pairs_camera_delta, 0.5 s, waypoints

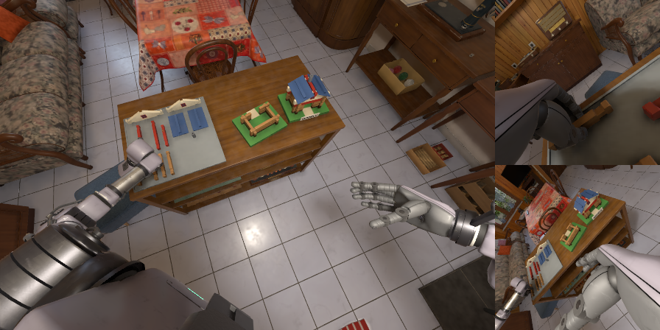R 270 89 405, -94 15 30, 18 -52 83, 96, tips 15 -12 123, 26 105 124, 5 106 125, -16 106 122, -40 102 103. L -536 36 857, -7 38 92, 93 -30 19, 9, tips 15 -34 124, 21 -58 125, 5 -58 125, -11 -40 65, -27 -38 58. Base. Head 30 69. Camera 837, 0 -36 -93

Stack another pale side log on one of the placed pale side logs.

R: position x=+0 y=+0 z=+0 thumb thumb_x=+0 thumb_y=+0 thumb_z=+0 ring ring_x=+0 ring_y=+0 ring_z=+0 | L: position x=+62 y=-44 z=-33 rotation rx=+0.2 ry=+5.3 rz=+12.7 grip=-9 thumb thumb_x=+3 thumb_y=-28 thumb_z=-12 index index_x=-1 index_y=+14 index_z=-6 middle middle_x=+0 middle_y=+12 middle_z=-5 ring ring_x=+0 ring_y=+0 ring_z=-6 little little_x=+0 little_y=+0 little_z=-4 | base forward=+0 left=+0 turn_left=+0.0
